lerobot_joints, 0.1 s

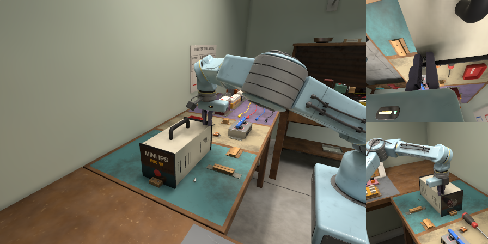R joints -50 65 -89 100 34 103 7, 567 37 930, 0 0 -100, 100 4 0, 9. Torso joints 455. Camera 276 684 1209, 48 -79 -37, -86 -52 -1
{"j1.pos": -49.7, "j2.pos": 65.5, "j3.pos": -89.0, "j4.pos": 99.8, "j5.pos": 33.8, "j6.pos": 103.0, "j7.pos": 6.8, "grip.pos": 13, "t1.pos": 455.2}

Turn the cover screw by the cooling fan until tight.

{"j1.pos": -49.8, "j2.pos": 68.4, "j3.pos": -92.4, "j4.pos": 100.2, "j5.pos": 34.1, "j6.pos": 107.5, "j7.pos": 17.4, "grip.pos": 1, "t1.pos": 454.9}
